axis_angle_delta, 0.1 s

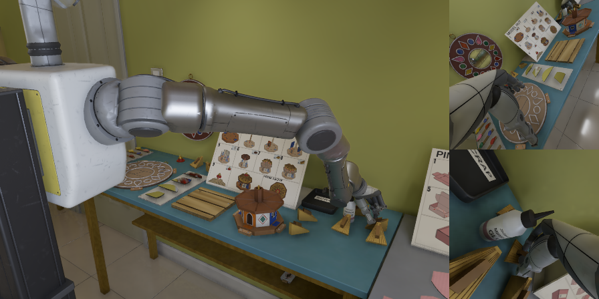R 712 -635 27, -8 -46 -88, 98 -18 0, 4, tips 17 36 122, 19 65 124, 7 47 80, -11 44 71. L 498 402 222, 0 0 -100, -82 57 0, 104, tips 9 10 133, 25 -112 135, 6 -113 135, -11 -113 131. Base. Camera -396 -705 650, 81 48 -33, 50 -86 -3

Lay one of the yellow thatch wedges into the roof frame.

right position: 0.0 0.0 0.0; gripper: 0.0; thumb: 0.1 0.5 0.0; index: 0.0 -0.5 0.0; middle: 0.0 0.0 0.0; ring: 0.0 0.0 0.0
left position: 0.0 0.0 0.0; rotation: -0.95 -0.29 -0.12 0.1; thumb: 0.0 0.0 0.0; middle: 0.0 0.0 0.0
